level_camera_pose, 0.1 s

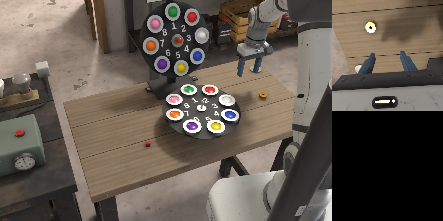R 332 752 1035, 0 100 -1, -92 0 -40, 62. Camera 847, 2 68 73, 100 -2 0
R583688509500600499408500460062

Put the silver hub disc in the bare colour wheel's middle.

R590692522500600500408500460062
